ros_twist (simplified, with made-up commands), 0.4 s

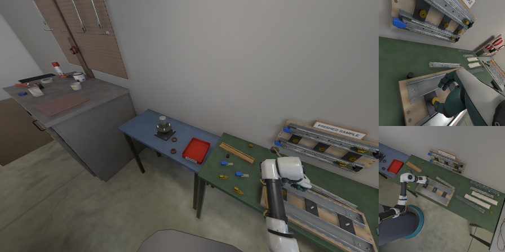R 452 -388 91, 1 0 -100, 34 -94 0, 35, tips 15 22 124, 24 72 125, 6 72 126, -10 40 66, -21 39 59. Base. Camera 74 13 698, 75 16 -64, 20 -98 0

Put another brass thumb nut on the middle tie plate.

twist: {linear: {x: 0.236, y: 0.018, z: -0.004}, angular: {x: 0.06, y: -0.19, z: 0.00}}
gripper: {position: 0.034}
thumb: {thumb_x: 0.000, thumb_y: 0.000, thumb_z: 0.000}
index: {index_x: 0.000, index_y: 0.000, index_z: 0.000}
middle: {middle_x: 0.000, middle_y: 0.000, middle_z: 0.000}
ring: {ring_x: 0.000, ring_y: 0.000, ring_z: 0.000}
little: {little_x: 0.000, little_y: 0.000, little_z: 0.000}
cmd_vel: {linear: {x: 0.000, y: 0.000}, angular: {z: 0.000}}
